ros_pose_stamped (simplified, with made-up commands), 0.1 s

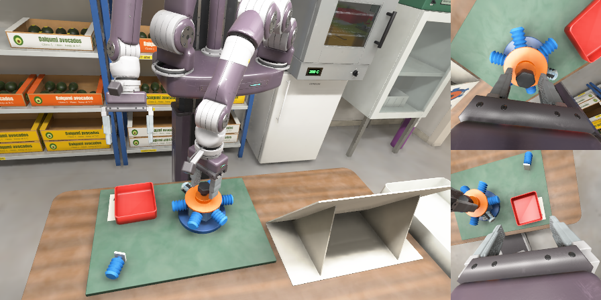R 248 -363 215, 40 -8 -91, -22 -98 -1, 94. L 397 -201 124, 0 0 -100, -89 -45 0, 54. Base. Camera 877 -432 656, -69 40 -60, 42 90 12
right_pose: {position: {x: 0.2483, y: -0.3625, z: 0.2153}, orientation: {x: 0.972, y: -0.108, z: 0.209, w: 0.020}}
right_gripper: {position: 0.0940}
left_pose: {position: {x: 0.3967, y: -0.2007, z: 0.1235}, orientation: {x: 0.852, y: -0.524, z: 0.001, w: 0.001}}
left_gripper: {position: 0.0542}
base: {forward: 0.0000, left: 0.0000, turn_left: 0.000}

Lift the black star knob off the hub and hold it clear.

right_pose: {position: {x: 0.2484, y: -0.3622, z: 0.2153}, orientation: {x: 0.972, y: -0.108, z: 0.209, w: 0.020}}
left_pose: {position: {x: 0.3963, y: -0.2010, z: 0.1235}, orientation: {x: 0.833, y: -0.554, z: 0.003, w: -0.002}}
base: {forward: 0.0000, left: -0.0001, turn_left: 0.000}
